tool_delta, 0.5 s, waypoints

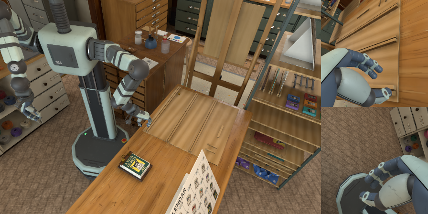R -578 785 689, 51 86 -9, -85 51 14, 14, tips 12 25 105, 20 52 105, 6 52 105, -8 34 55. L -56 944 792, 0 100 -1, -98 -1 -21, 28, tips 13 -19 104, 20 -60 106, 5 -59 105, -8 -34 55. Base. Camera 1048, 3 71 71, 100 -4 0

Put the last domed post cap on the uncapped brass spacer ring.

R500500500500500500501m500500500r500500500 L358366512501500471501t500500500i500500500m500500500r500500500 B500500500
